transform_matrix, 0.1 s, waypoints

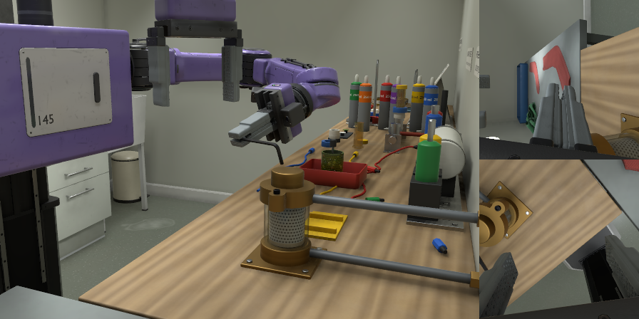R 470 -87 266, 1 0 -100, -45 -90 0, 94. L 443 74 182, -31 -89 -34, 14 31 -94, 4. Base. Camera 834 -613 323, -48 85 -22, 87 50 0
right matrix: 0.895 -0.446 0.006 0.470 -0.446 -0.895 0.000 -0.087 0.005 -0.003 -1.000 0.266; gripper: 0.094
left matrix: -0.940 0.136 -0.313 0.443 0.341 0.312 -0.887 0.074 -0.023 -0.940 -0.340 0.182; gripper: 0.004
base: 0.000 0.000 0.000

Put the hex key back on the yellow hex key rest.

right matrix: 0.622 -0.783 -0.003 0.451 -0.783 -0.622 0.002 -0.162 -0.003 0.001 -1.000 0.271
left matrix: -0.776 0.422 -0.468 0.465 0.630 0.501 -0.593 0.131 -0.016 -0.756 -0.655 0.169; gripper: 0.000
